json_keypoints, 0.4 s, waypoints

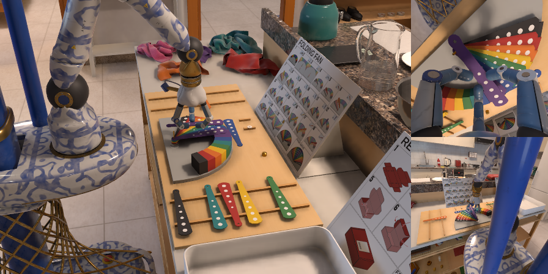R 405 14 880, 1 6 -100, 92 38 3, 25, tips 0 -21 132, 19 10 133, -17 8 132. Base. Camera 216 -1170 1573, 16 84 -52, 98 -20 -2
{"arm": {"points": [404.1, 7.5, 999.4, 384.5, 5.8, 878.9, 426.2, 22.9, 880.3], "thumb": [0.0, -21.0, 131.7], "index": [19.2, 10.2, 132.8], "middle": [-17.3, 7.5, 131.6]}, "base": [0.0, 0.0, 0.000]}

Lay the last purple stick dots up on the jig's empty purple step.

{"arm": {"points": [408.6, 0.1, 998.7, 395.3, 0.9, 878.4, 423.9, 12.7, 879.3], "thumb": [0.0, -20.2, 130.8], "index": [13.2, 7.1, 129.0], "middle": [-12.9, 7.8, 129.5]}, "base": [0.2, -0.2, 0.000]}
